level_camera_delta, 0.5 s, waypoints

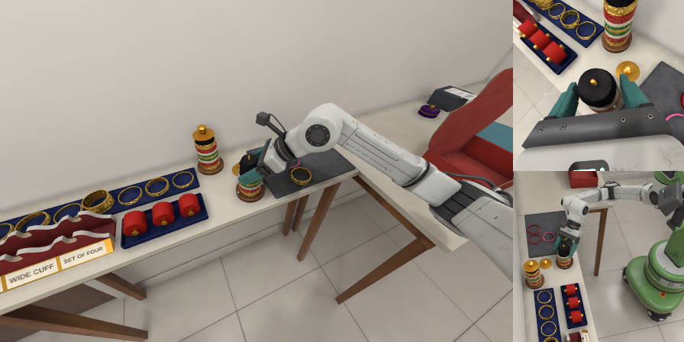R -20 376 374, -68 71 20, 27 -1 96, 74. Base. Camera 1372, 0 72 70, 100 0 0

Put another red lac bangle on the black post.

R525495494500500500504 B500500500
